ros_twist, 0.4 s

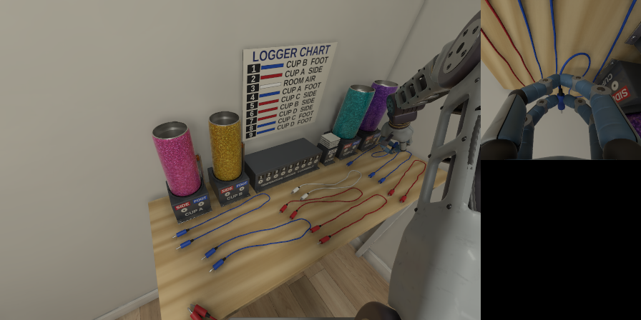R 933 -445 74, 22 -44 -87, 81 58 -9, 0, tips 18 -6 144, 18 5 144, -18 11 146, -18 -11 146. Base. Head 0 39. Camera 317 190 515, 77 0 -64, 0 -100 0

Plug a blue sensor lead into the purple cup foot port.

twist: {linear: {x: 0.052, y: -0.063, z: -0.023}, angular: {x: -0.71, y: 0.83, z: 1.54}}
gripper: {position: 0.000}
thumb: {thumb_x: 0.000, thumb_y: 0.000, thumb_z: 0.000}
index: {index_x: 0.000, index_y: 0.000, index_z: 0.000}
middle: {middle_x: 0.000, middle_y: 0.000, middle_z: 0.000}
ring: {ring_x: 0.000, ring_y: 0.000, ring_z: 0.000}
cmd_vel: {linear: {x: 0.000, y: 0.000}, angular: {z: 0.000}}
head: {pan: 0.00, tilt: 0.00}
